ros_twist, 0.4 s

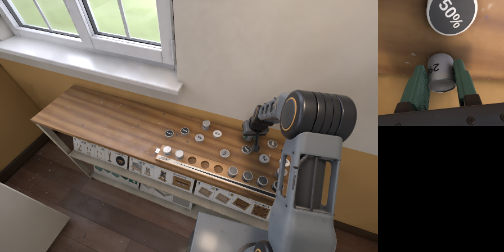R 582 39 34, 24 6 -97, -25 97 -1, 35. Base. Camera 14 186 718, 62 16 -77, 25 -97 0

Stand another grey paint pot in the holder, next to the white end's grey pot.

twist: {linear: {x: -0.016, y: 0.018, z: 0.080}, angular: {x: 0.00, y: 0.00, z: 0.23}}
gripper: {position: 0.024}
cmd_vel: {linear: {x: 0.000, y: 0.000}, angular: {z: 0.000}}
